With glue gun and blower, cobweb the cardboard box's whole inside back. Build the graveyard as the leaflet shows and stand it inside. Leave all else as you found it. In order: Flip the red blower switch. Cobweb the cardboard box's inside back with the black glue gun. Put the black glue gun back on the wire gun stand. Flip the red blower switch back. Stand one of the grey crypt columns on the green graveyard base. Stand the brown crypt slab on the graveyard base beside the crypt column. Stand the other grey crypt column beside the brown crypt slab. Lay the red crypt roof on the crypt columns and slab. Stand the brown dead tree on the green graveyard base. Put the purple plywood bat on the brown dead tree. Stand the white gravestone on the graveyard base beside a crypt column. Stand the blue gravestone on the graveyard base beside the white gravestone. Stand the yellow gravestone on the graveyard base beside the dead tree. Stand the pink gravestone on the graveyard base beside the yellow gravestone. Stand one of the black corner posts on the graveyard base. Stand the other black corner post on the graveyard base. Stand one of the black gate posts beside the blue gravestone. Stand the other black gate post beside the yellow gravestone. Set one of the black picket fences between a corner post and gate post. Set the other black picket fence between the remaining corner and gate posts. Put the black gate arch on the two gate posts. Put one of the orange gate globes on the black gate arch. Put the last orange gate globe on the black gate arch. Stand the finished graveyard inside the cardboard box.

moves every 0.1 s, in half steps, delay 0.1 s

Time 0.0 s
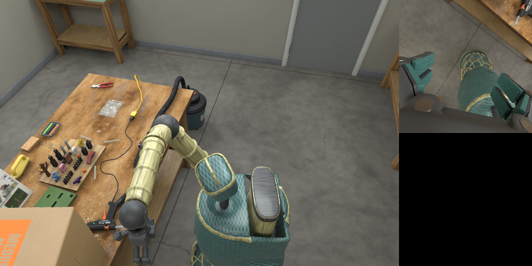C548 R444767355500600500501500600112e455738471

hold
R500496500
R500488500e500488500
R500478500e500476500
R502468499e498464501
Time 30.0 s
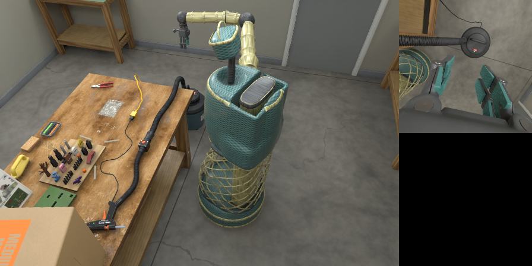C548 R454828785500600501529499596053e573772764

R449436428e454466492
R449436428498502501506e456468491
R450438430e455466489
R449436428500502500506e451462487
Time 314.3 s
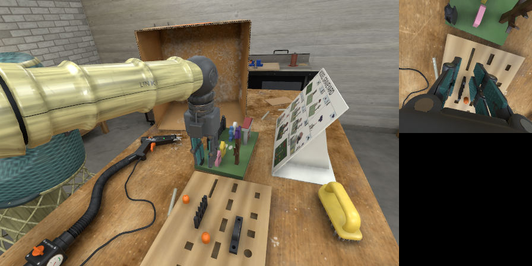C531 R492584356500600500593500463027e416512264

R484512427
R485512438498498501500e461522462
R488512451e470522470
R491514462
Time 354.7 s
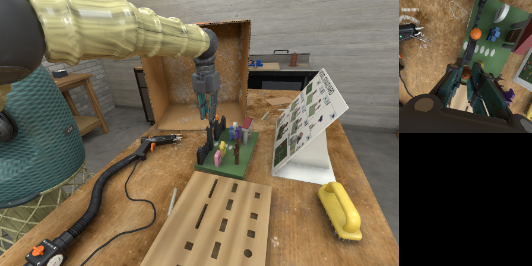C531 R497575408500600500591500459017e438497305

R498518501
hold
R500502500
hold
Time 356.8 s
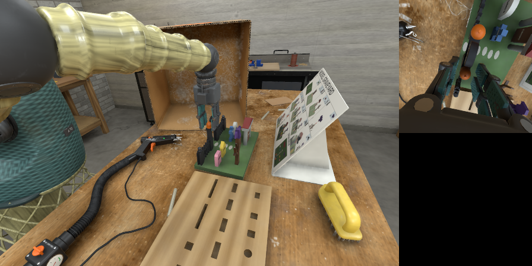C531 R498583408500600500591500458036e440500305

R498498501
hold
R498496501
R500488500
R500476500
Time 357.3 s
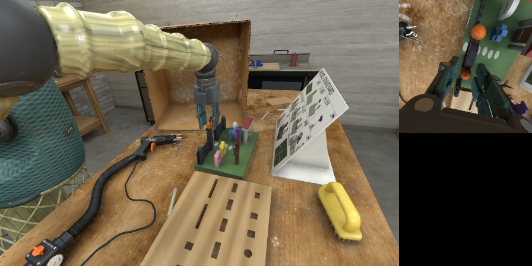C531 R497582408500600500591500458036e439500305

R500464500500502500500e493488498
R500456500500506500500e493488498
R503458498500514500500
R503466498500520500500
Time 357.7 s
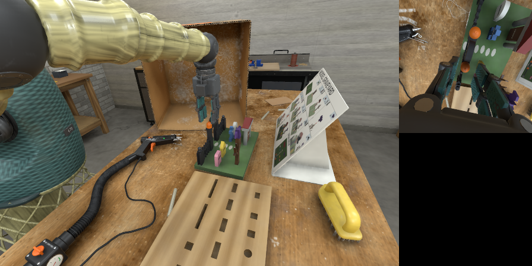C531 R498574408501600500588500453036e437496305

R505480496500526500500
R506494495500532500500
R507500492500536500500e497492502
R507500492500536500500e497494500
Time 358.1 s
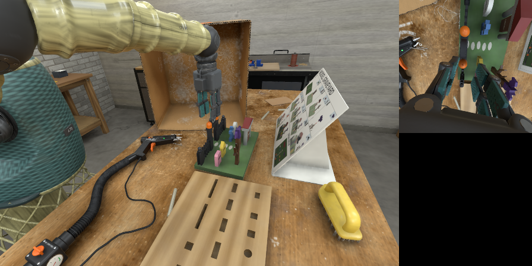C531 R499571406501600500576500435036e436493305

R507498492500536500500e497492502
R507498492500536500500e495490504
R507500492500534500500e495490504
R507500492500534500503e497492502
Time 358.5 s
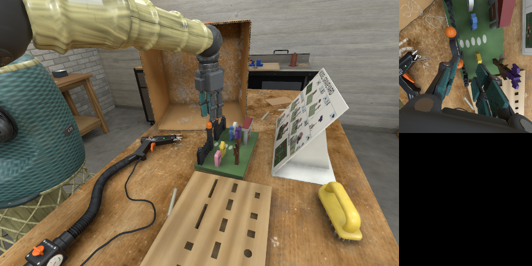C531 R501571405501600500556500417036e435491306

R505500494500536500500e495490504
R505500494500536500500e495490504
R508498494500536500500e496490505
R508498494500536500500e496490505
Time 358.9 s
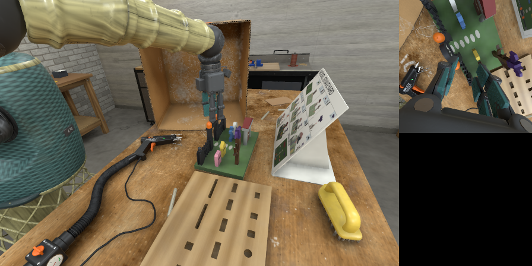C531 R502571403501600500535500406039e434490306

R507500492500534500500e495490504
R507500492500534500500e495490504
R505498494500536500500e496490505
R505500494500536500500
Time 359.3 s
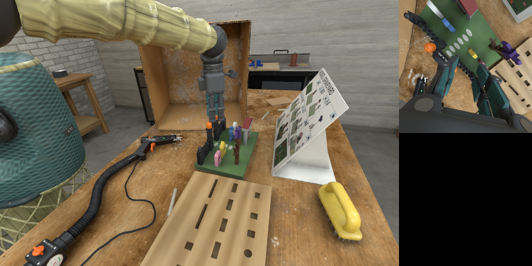C531 R504571401501600500505500400039e433487307

R508500494500534500500
R508500494500534500500
R507500492500536500500
R505498494500534500503e497492502
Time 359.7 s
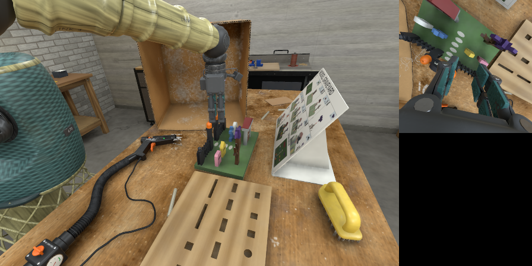C531 R505571400501600500479500402039e432484309

R505498494500530500500e498496501
R504500495500526500500
R503500498500518500500
R502498499500510500500
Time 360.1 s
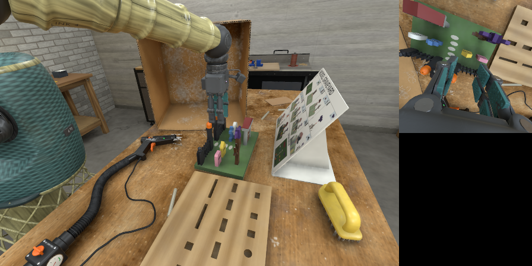C531 R506571399501600500460501408042e431483309

hold
hold
hold
hold
R498510501
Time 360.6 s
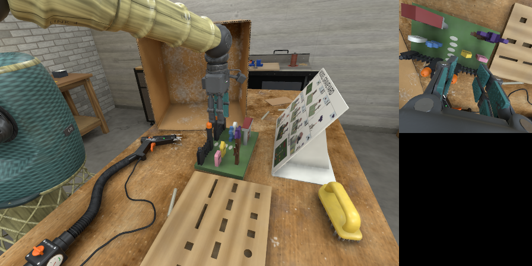C531 R506571398501600500459500409042e431483309

R498522501
R498542501e511516501
R498556501e517524502
R498566501e518526504
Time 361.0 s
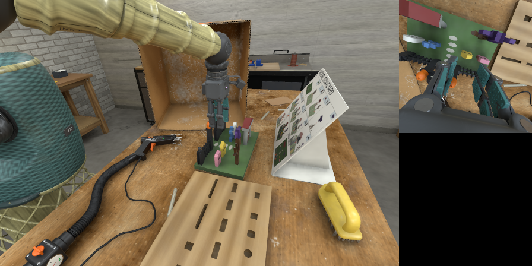C531 R506579399500600500459500409042e433486310

R501564502e518524504
R498552501e515520503
R500534500e510514503
R500516500e504508502
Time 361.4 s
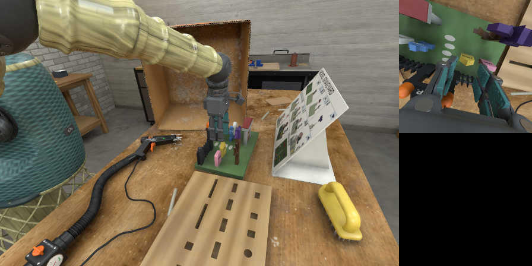C531 R506591399500600500459500409042e436490310

R498504501e501502502
hold
hold
R500502500
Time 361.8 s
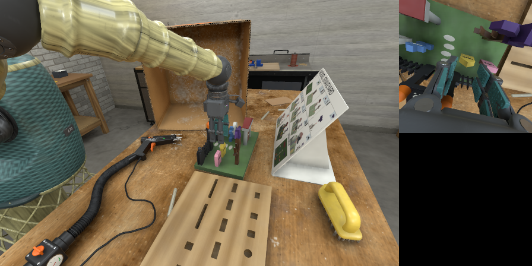C531 R506591399501600500459500409042e436490310

R500504500
R500510500498500501500
R498516501
R498524501
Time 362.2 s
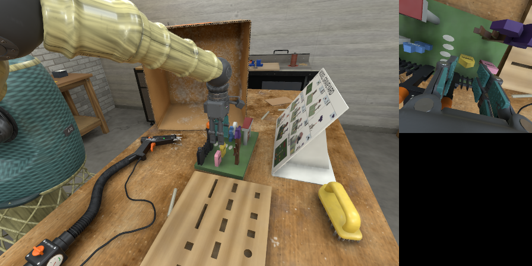C531 R506593399500600500459500409042e437490311

R500528500e507514500
R500530500e509516498
R500532500e508514501
R498532501e510514503
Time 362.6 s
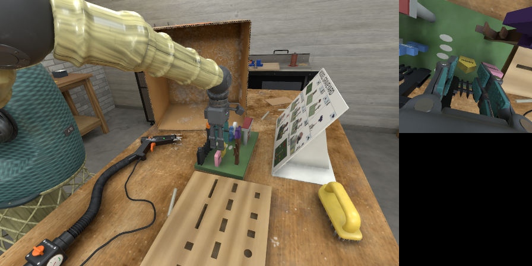C531 R506600398500600500459500409042e439494312

R498528501
R500520500
R500514500
hold
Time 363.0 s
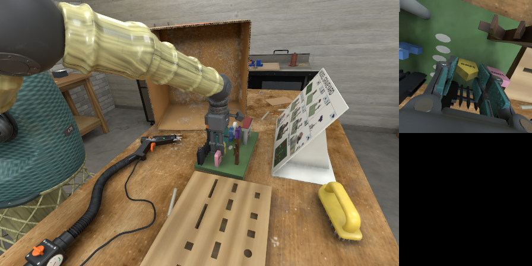C531 R506605399500600500459500409042e440496312

hold
R500498500500500500482
hold
hold
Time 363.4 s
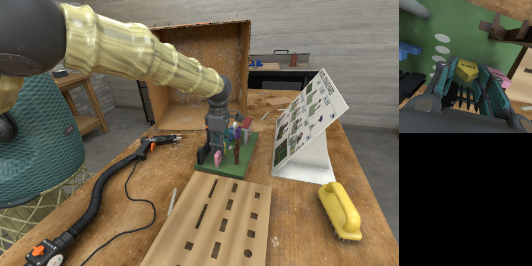C531 R506605399500600500459500409037e440496312

R498500501
hold
hold
R499500498503500498500
R498500497508500497500
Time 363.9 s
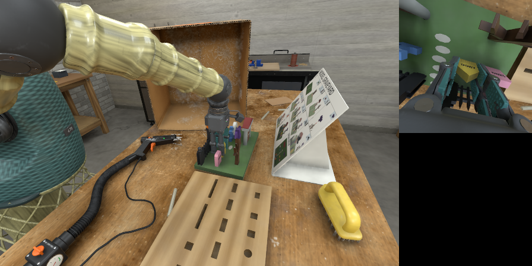C531 R506605399500600500459500409034e440496312

R498500497512500496500
R496500495512500496500
R498502497509500495500
R498500497508500497500
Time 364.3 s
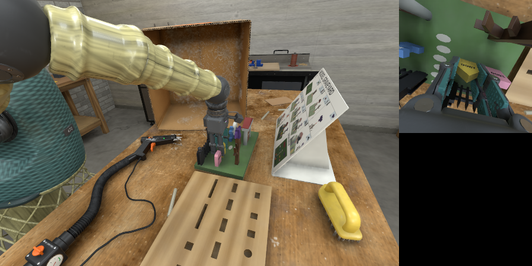C531 R506605398504600507459508409034e438496306

hold
R499496498506502495500
R498488501e492500483
R498478501504500495500e491496485
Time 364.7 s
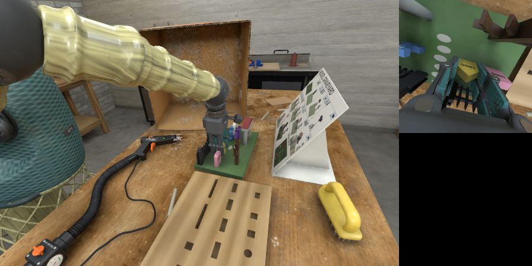C531 R506605397505600509459510409034e438496305

R500464500501500494500
R500458503
R498456504
R498468501502500496500
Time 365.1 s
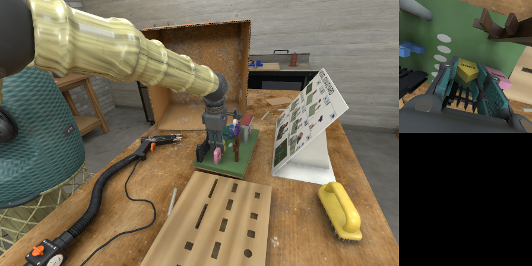C531 R506600397506600508459509409034e436494305

R500480500
hold
R500492503504500495500
hold
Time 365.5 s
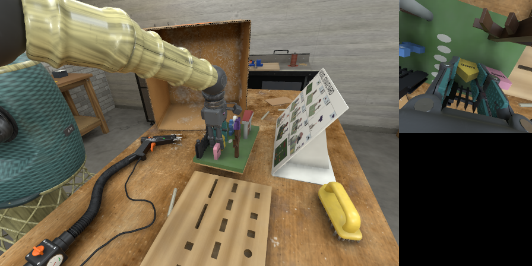C531 R506597398506600507459509409034e435492305

R497492500505500496500
R499494498505500496500
R500494500
hold
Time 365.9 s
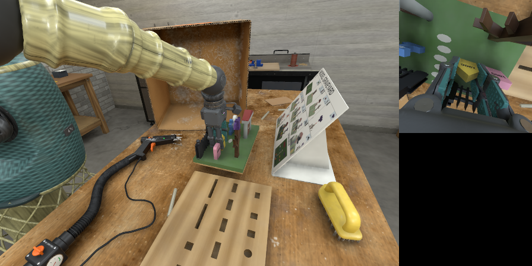C531 R506597397508599508459510409034e435492304

hold
hold
hold
R498488501
R498480501504500495500
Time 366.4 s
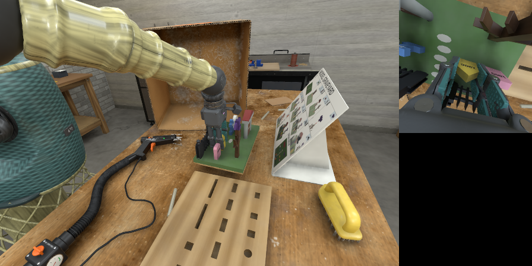C531 R506597398508599508459510409034e435492304

R498472501504498495500e494498492
R496468501504494495500e493500488
R496468501504486495500
R494468502504480495500
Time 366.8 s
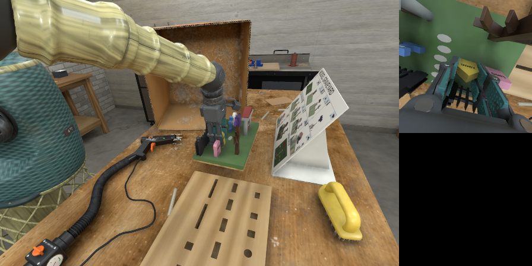C531 R505593398508599508461511409034e434491303

R495476504502476496500
R495486504502470496500
R496492505502466496500e506520488
R495492506505466496500e507524487
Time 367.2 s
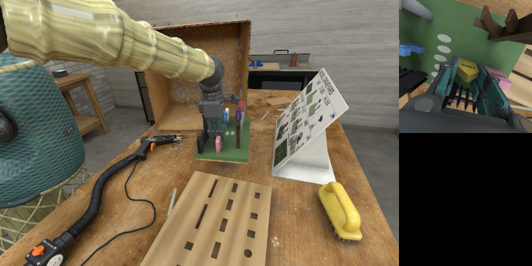C531 R504589398508599509479511403034e433491301

R495494506505466496500e507522490
R495492509505466496500e507520492
R495494509503466498500e508518497
R496494511503466498500e508518497
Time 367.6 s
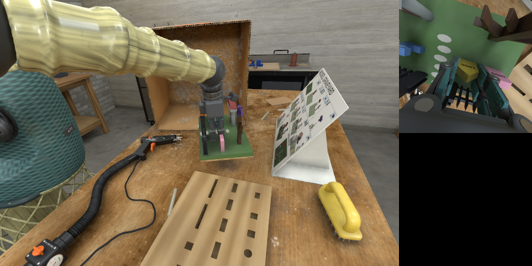C531 R504589400505599511506511401034e434495300

R494494512505466496500e509522495
R494492515506464498500
R495492519507466500500
R494492522504466499500
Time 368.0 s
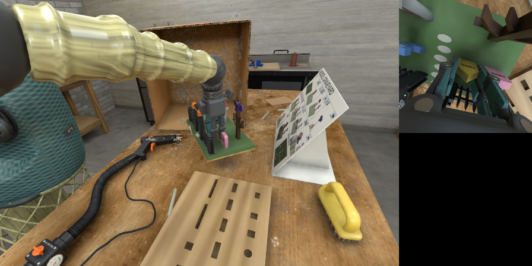C531 R503589403502599512537511408034e437500300

R494492525503466498500e515516513
R494494525504466499500e515518513
R493494523506466501500e515520513
R493492523506466501500e514520512
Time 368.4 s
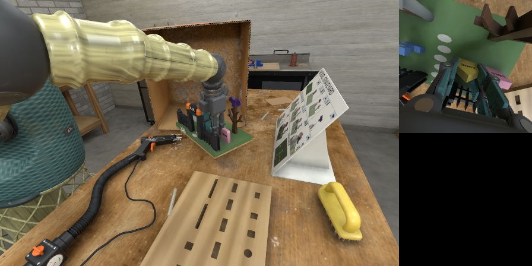C531 R502589408498599512560511420034e440502303

R494492525504464499500e517520515
R492494526504464499500e516516518
R492494526504466499500e515516516
R493494523504466502500e515518516
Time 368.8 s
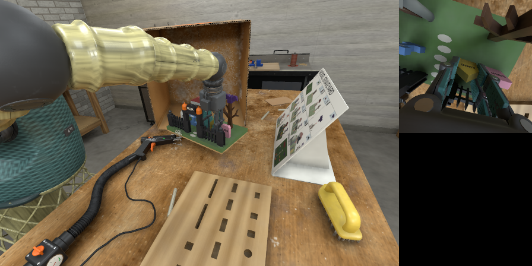C531 R500589413495599511579510440034e442505307

R493492523505466504500e516516521
R494494525505466504500e515516519
R494492525504466502500e516518521
R492494526504466502500e515518519
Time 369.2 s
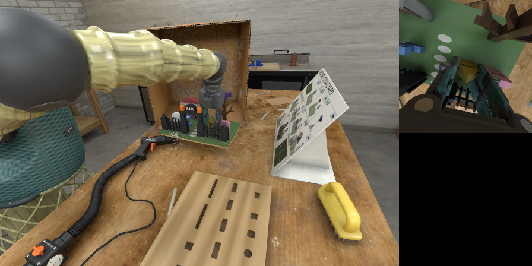C531 R500589418492599510591511461034e445507310

R494496532504468502500e516516528
R496496541504474502500e518512537
R499496554504480502500e522510551
R500498568502486503500e523510563
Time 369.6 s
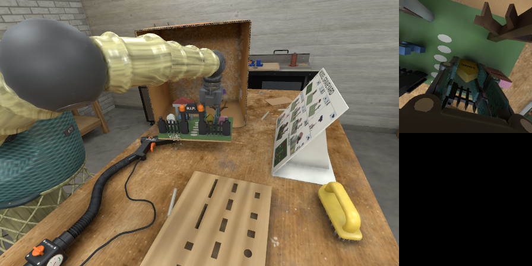C531 R499589425490599508598511484034e448509316

R503502583502492503500e527512580
R506502594502496503500e527514590
R507502598e523516593
R506502599e522518597
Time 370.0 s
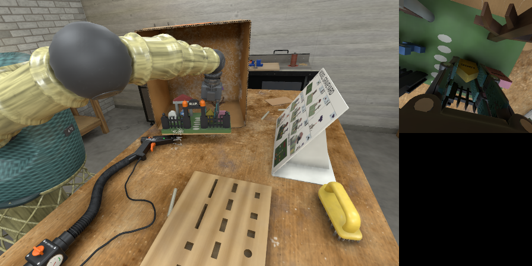C531 R500591442489599507599511491034e452511332

R506504596e518522592
R506506594e515524592
R505506589e511524590
R506506586e509528587
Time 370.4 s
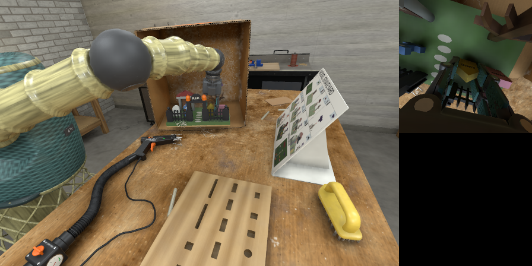C531 R501593463489599507599511491034e455515352

R505508582e506530584
R506508576505500504500e503526579
R504512565e500526568
R503514553e502528559
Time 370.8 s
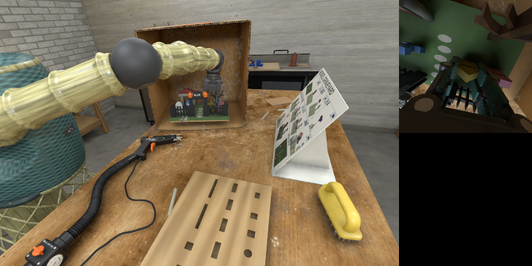C531 R503597483489599508599512492034e456521373

R502514536e503524543
R500514523503500500500e502518529
R497514510502500499500e502512516
R497508502498500497500e503504510
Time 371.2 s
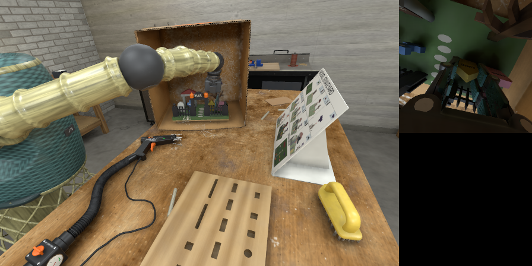C531 R503601490490599508599511492034e455524379

R497502500498500497500
R494504499496500495500
R496506501495500494500
R496506501492500493500
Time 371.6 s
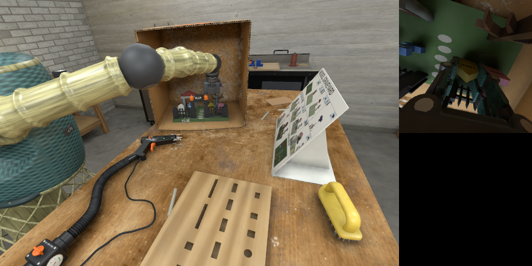C531 R503603491494600506599506491034e455523380

R496506501494500495500
R496504501496500495500
hold
R497508500494498499510
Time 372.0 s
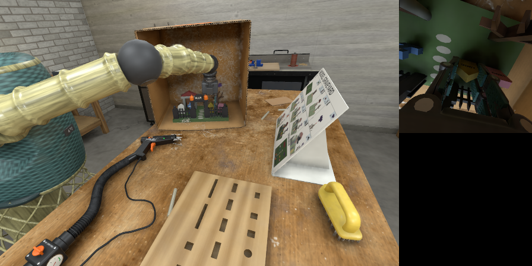C531 R502604491499600502600501491034e454521382

R497508500494498499506
hold
R502500499
hold
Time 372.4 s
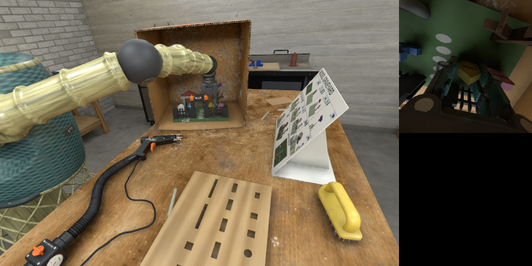C531 R502605491500600500600500492040e454521384

hold
hold
hold
hold
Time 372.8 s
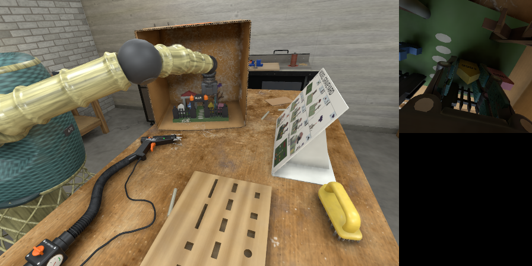C531 R502605491500600500600500492040e454521384

hold
hold
R500498500
R500494500
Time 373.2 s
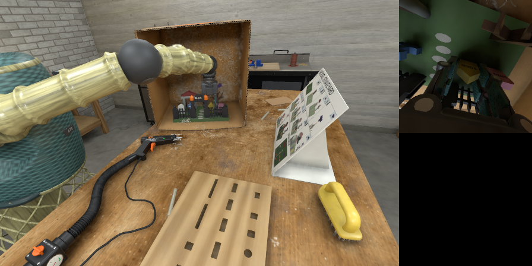C531 R502605491500600500600500492040e454521384

R500486500
R500476500
R500466500
R500460500e496484495
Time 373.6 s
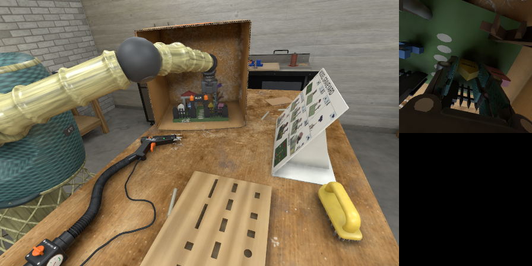C531 R502601491500600500600500492040e453518384

R500458500e496484495
R500460500e496484498
R498464501
R497474500
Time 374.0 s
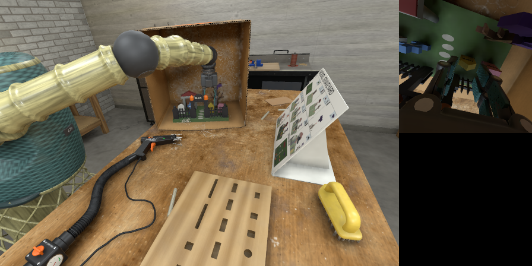C531 R502593491500600500600500492040e452516383

R500484500500500500496
R504492499
R510496500503500500486
R519498498504500499500
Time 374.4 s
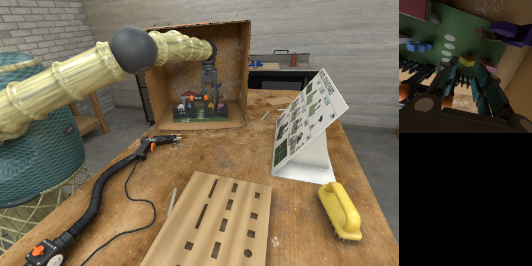C531 R503589491500600500600500492033e452514383

R525498496504502499490
R525498493507502500500
R524496489512500499500
R516494475520500497500e515508431
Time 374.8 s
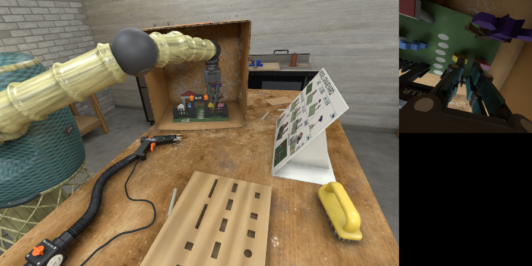C531 R507589490500600504600500491016e452515382

R505492461528500496500
R498492448533500497500
R496490445535500496497
R492492438533500497497e505520365
